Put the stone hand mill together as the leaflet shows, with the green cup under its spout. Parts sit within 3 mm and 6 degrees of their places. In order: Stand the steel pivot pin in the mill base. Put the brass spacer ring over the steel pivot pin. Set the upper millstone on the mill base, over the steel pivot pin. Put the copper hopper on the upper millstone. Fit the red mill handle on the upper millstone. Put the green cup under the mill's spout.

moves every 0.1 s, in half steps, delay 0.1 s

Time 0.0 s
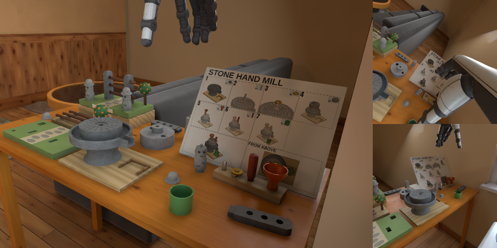C521 R493507409500600501552500585136t521485675i530648677m506649678r482650673l460647646e415476304

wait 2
Ri501500500m501500500r500485502l500497502
Ri503500500m502500500r501441491l502469509
Rm503500500r502416458l509424494
Ri503501500r503428424l511413455
Rr501466432l506444432
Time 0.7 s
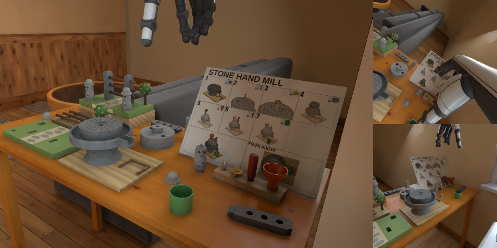C521 R493507409500600500552500585136t521485675i533648677m508649678r484575649l466591651e415476304

Rr501493463l502483450
Rr501500491l501500480
Ri500499500r501500498l501501494
R502502500t500506502i500494501m500494500l501501495
R504506500500498500500t500511502i500489501m500488500r500500499
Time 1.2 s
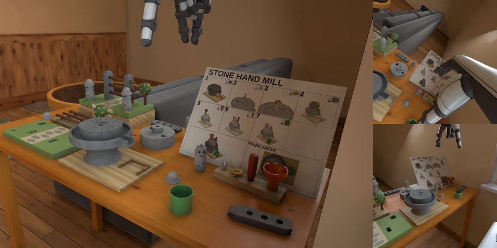C521 R493507409500600501552500585136t521484675i534645678m509649678r486557595l470555587e415476304

R508512500500494500500t500511501i500492499m500488500
R512516502500494500500t500511500i500496498m500488500
R514520504502492500500t500509499i500495498m500488500
R514524502502490500500t500511500i500490500m500488500
R518528502502490500500t500512500i500488500m500488500
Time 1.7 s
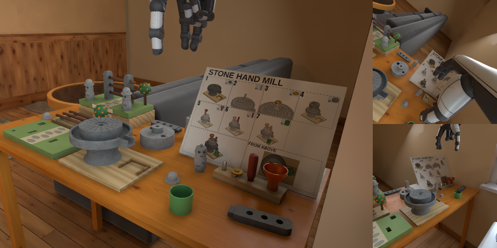C521 R496511410500600501547499588108t522502677i533632678m509630678r486557594l470555585e416476306

R520530504502490498500t500512500i500487500m500488500
R524536504500488498500t500511500i500488500m500488500
R524538506502486500500t500510500i500488500m500488500
R526540506502486500500t500510500i500488500m500488500
R524538504502486500500t500510500i500488500m500488500
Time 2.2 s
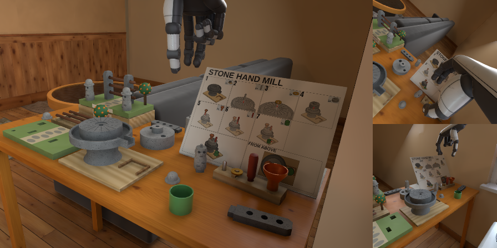C521 R502521412500600502536498593072t522519677i533612678m509611678r486557594l470555585e418475309

R524538506502486500500t500509500i500488500m500488500
R524536506502486498500t500509500i500488500m500488500
R524538504502486498500t500510500i500488500m500488500
R524538504502486500500t500510500i500495500m500495500
R526538506502486500500t500511500i500495500m500495500
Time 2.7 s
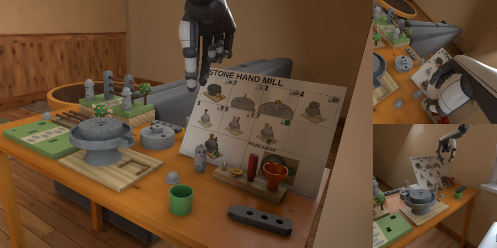C521 R509532413501600503522497597038t522533677i533593678m509592678r486557594l470555585e424475314

R524538506502486500500t500502499m500498499l500500499
R524538506502486500500t501509497i499492498m500492497r500501497l500500497
R524538504502486500500t500503500i500498500m500499500r500501500l500500499
R524538504502486500500t500507499i500497499m500498499r500500499
R524536506502486500500t501513497i500495499m500496499r500500497l501501498
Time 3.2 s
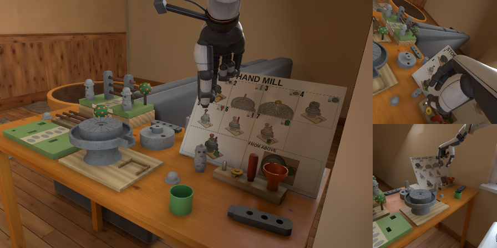C521 R516543415500600505508495600022t522543676i533588677m509587677r486558593l469555583e432476320

R526536506502486500500t499500501i500501501m500502501r500500501l501500501
R524538504502486500500t500502500i500499500m500499500r500500501l501500500
R522536504502486500500t499492503i501505501m500505502r500500503l500500502
R524536506502486500500l500500501
R524534504502486500500
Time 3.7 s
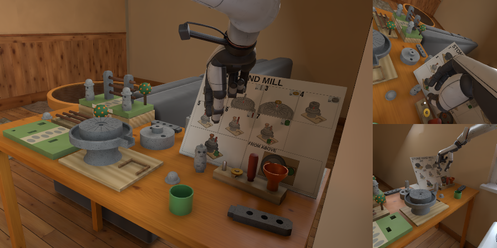C521 R523553417499600506494494600020t522546676i534587678m509587677r486557594l470556584e442478325

R520532504502488500500
R516526504502490500500
R514524504502490500500
R514522502500492500500
R514522502500492500500
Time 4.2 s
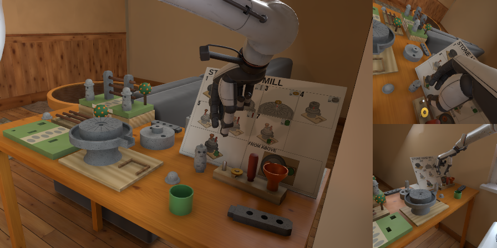C521 R529561419498600507483492598024t521544677i534589678m509589678r486557594l470555585e452481330

R514518502502492498500
R512516500502494500500
R508512500500496500500
R504508502
R500502502502498500500
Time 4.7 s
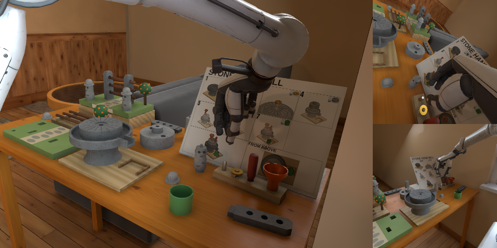C521 R532567420498600507478492597024t521544677i534589678m509589678r486557594l470555585e457484333

hold
hold
R498498498
hold
hold
R498496496
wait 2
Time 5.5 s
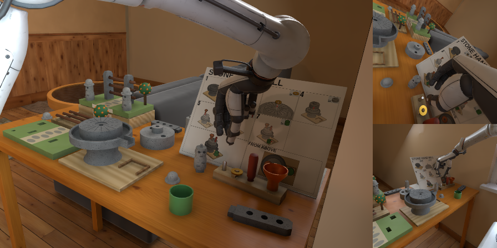C521 R532567420498600508477491597024t521544677i534589678m509589678r486557594l470555585e458484333

hold
R498512500
R500528498498500498500
R502538498
R502542498
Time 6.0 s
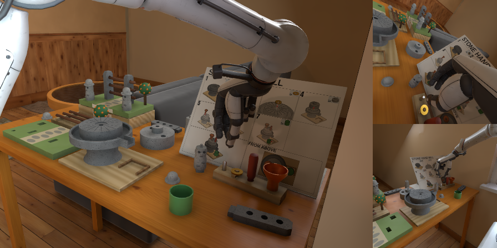C521 R532570419498600508477492597024t521544677i534589678m509589678r486557594l470555585e458485333

R500550498
R500548498
R500544498
R498536498
R498524498
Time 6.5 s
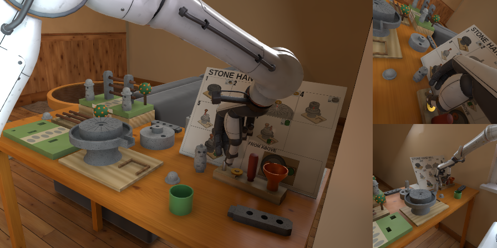C521 R533583419498600507477493597024t521544677i534589678m509589678r486557594l470555585e462487335

R498516498
hold
R498500500
hold
hold
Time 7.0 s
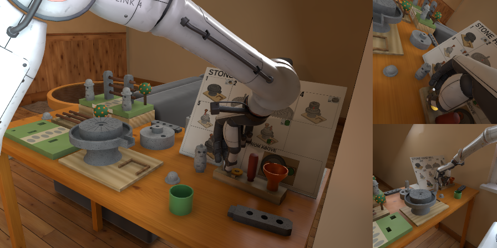C521 R533587419498600507477493597024t521544677i534589678m509589678r486557594l470555585e463487336

Rt500504500i500498500m500497500
Rt500507500i500495500m500495500
hold
Rt500506500i500495500m500495500
Rt500505500i500495500m500495500
Rt500505500i500495500m500495500
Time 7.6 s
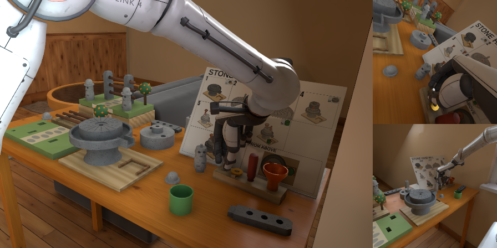C521 R533587419499600507477493597011t522551677i534584678m509583678r486557594l470555585e463487336

Rt500505500i500495500m500495500
Rt500505500i499495500m500495500
Rt499500500i499495500m500499500
Ri500494500
Rt500506498i500498499m500497498r500500499l500500499
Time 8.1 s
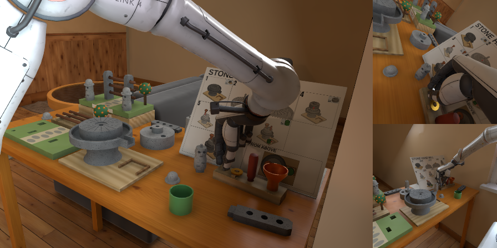C521 R533587419499600507477493597002t522554678i534577679m509578679r486557594l470555585e463487336

Rt501510497m500496498r500500496l501500496
Ri499501499
Rt500507498i499498499r500500496l501501496
Rr500500496l501501496
R498490498r500500496
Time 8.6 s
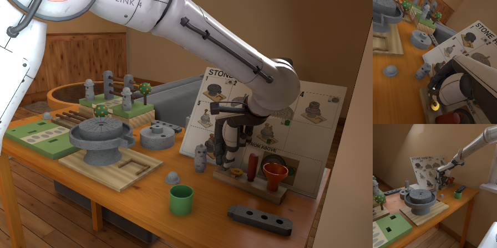C521 R533587419499600507477493597000t522557677i534578678m509578678r486557589l470556580e463487336

R498480498r500501496l500501497
R500466498t500506498r500501496l500501497
R500460498m500496499
R498460498t500507498r499501497l500501498
R498464500i499496499r499502498
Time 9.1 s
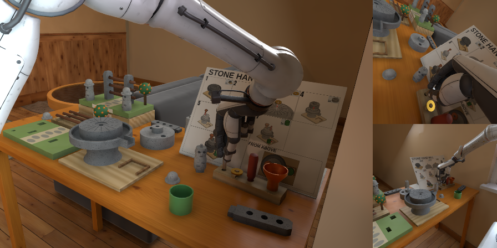C521 R533580419499600507477493597000t522557677i534578678m509578678r486558584l470558575e461486335

R500480500m500496498l500501499
Rr500502498
hold
R498498498m500496498l501500499
R496494498
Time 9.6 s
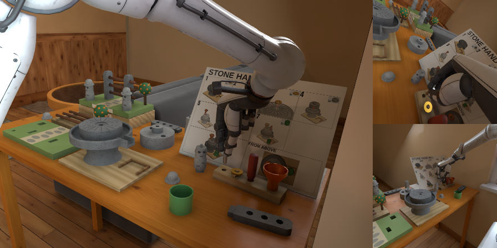C521 R533577419499600507477493597000t522557677i534577678m509578678r486560581l469559574e460486334

R492482500t500508497r500501499l500500499
R484466502
R474446502r500501499
R462430504
R448426506
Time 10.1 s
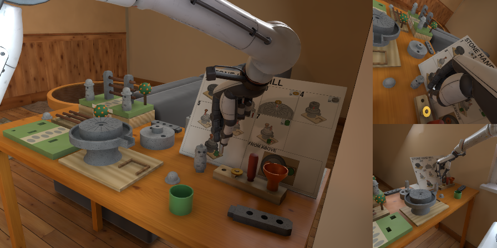C521 R528568420499600508477492597000t522557676i534578678m509578678r486561580l469559573e456484333

R436430508
R420444512
R410460514502500500500
R404476514
R402486512
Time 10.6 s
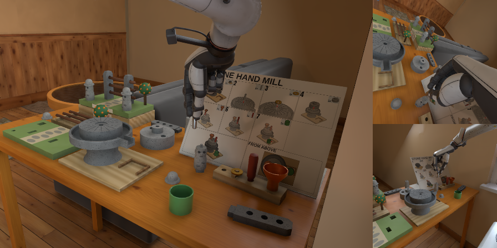C521 R508553424499600508477492597000t522557676i534578678m509578678r486561580l469559573e441478326

R400492514
R400494514
R400496514502498502500
R402498514
R402498514502500502500
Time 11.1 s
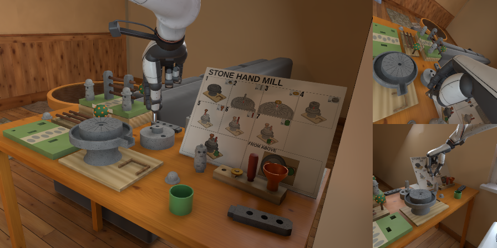C521 R480552428499600509477492597000t522557676i534578678m509578678r486561580l469559573e426475316

R400498514
R404500514
R406502514
R416506512
R428510510
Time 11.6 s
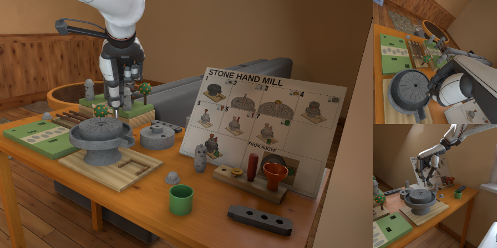C521 R453552432499600509477491597000t522557676i534578678m509578678r486561580l469559573e419475306

R452510508504500500500
R468508506
R486504500
hold
R502498500
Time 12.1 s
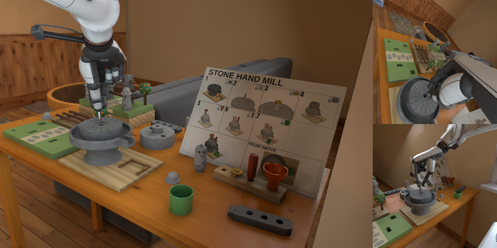C521 R443555434499600510477490597000t522557676i534578678m509578678r486561580l469559573e419476302

R500498500500500502500
hold
R502500498
R506508498502500504500
R508516498504498506500
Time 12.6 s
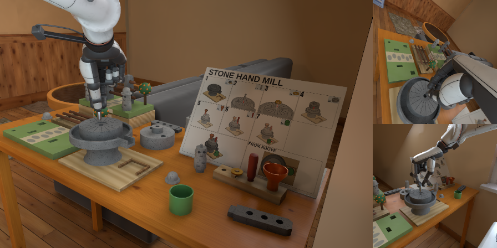C521 R443555434498599510477490597000t522557676i534578678m509578678r486561580l469559573e419476302

R506512498
R502504498
R500500498
hold
R500500500
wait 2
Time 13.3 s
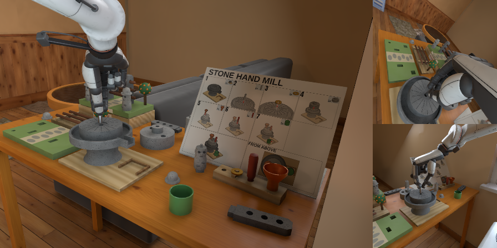C521 R443557434496599512476488596000t522557676i534578678m509578678r486561580l469559573e419476303

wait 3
R502500498
hold
hold
R502498500
hold
hold
R500500498500502500500
R502502498
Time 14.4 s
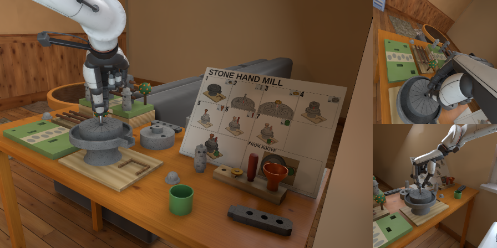C521 R444557434496599512477488596000t522557676i534578678m509578678r486561580l469559573e419476303

R502504498
R500508500
R500508500
R500506498
R500504498
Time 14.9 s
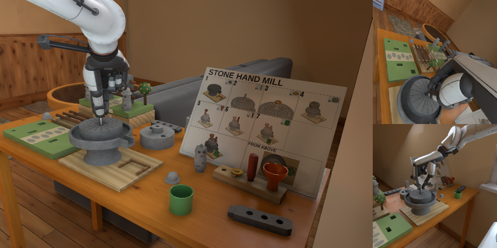C521 R444559434496599511477488597000t522557676i534578678m509578678r486561580l469559573e419476304

R500504498
hold
hold
hold
R502506498
R502514498
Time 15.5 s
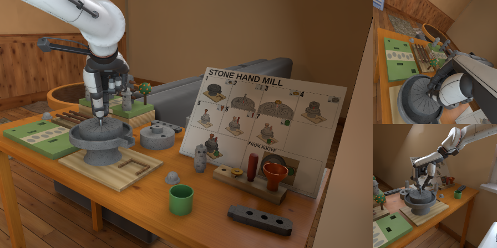C521 R444560434496599512477488597000t522557676i534578678m509578678r486561580l469559573e419476304

R500516500
R500510500t500508498r499500499l500501499
R500504498t500503499i499499499m500499499r500499502l501499502
Rt500495500i500505499m500505499r500497508l502497504
Rt500489500i500507499m500509500r500498509l501498507
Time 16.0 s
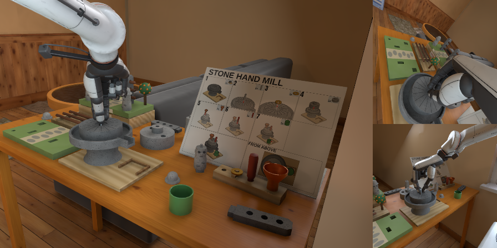C521 R444564434496599511477488597000t522557677i534578678m509578678r486561580l468559573e419476304

Rt500488500i500510500m500509500r500498506l500498506
Ri500507500r500500503l500499504
Rt500497500i500503500m500502500r500500503l500500502
Rr500500503l501500502
Rr500500503l501500502
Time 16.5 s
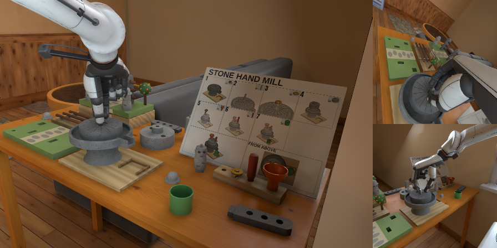C521 R444563434496599512477488597021t521545676i534588678m509588678r486558590l469556581e419476304

Rr500499502l501500502
Rr500499502l500500502
Rl500500502
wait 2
R500488498
R502474498
R502462500
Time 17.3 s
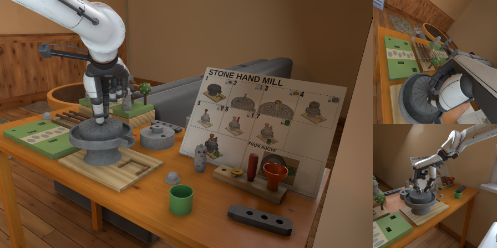C521 R444563434496599512477488597021t522545676i534587677m509588678r486557594l469556585e419476304

R500458500
R500466498
R502476498
R500486500
R500494500
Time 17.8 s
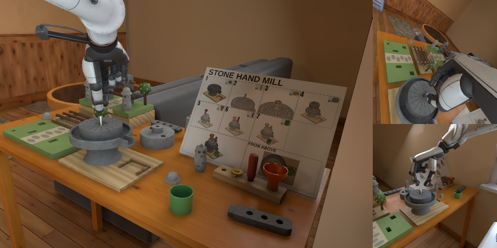C521 R444554434496599512477488597021t522545676i534587677m509588678r486557594l469556585e418476302

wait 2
Ri500500501
Rt499494502i499509503m500495497
Rt499476504i498529505m498480479
Rt500458502i493547501m499472452
Rt501452498i493546497m500483442
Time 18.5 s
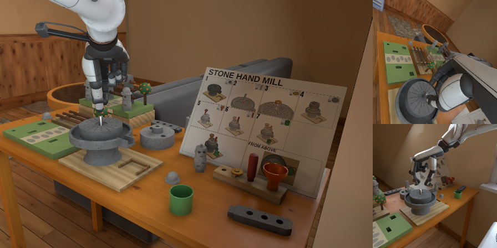C521 R444553434496599512477488597030t521538679i533598681m508580672r486557594l469556585e418476302

Rt501465496i490533494m502496454
Rt500477496m501501475
Rm501500489
hold
hold
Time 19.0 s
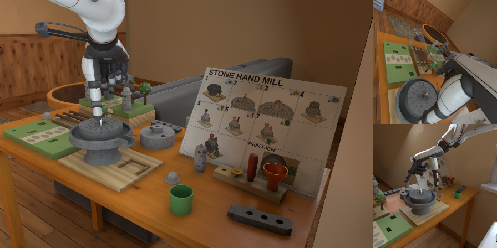C521 R444553434496599512477488597097t521486676i522646677m509562607r486557594l469556585e418476302

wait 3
R508500498t500508502i499497501
R518500496500500498500t500513502i499491501
R526502494t500516501i499488501
R532504492500500498500t500512500i500490500
R540504490t500509499i500495498
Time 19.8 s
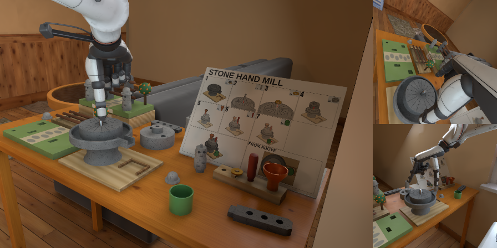C521 R447553434497599512477488597081t521497677i521636680m509562605r486557594l469556585e418476303

R548504490500500498500t500511500i500495499
R554506490498500496500t500513500i500490500
R556506488498500496500t500513500i500488500
R560506488498500496500t500510500i500489500
R558506488498500496500t500508495i500490498
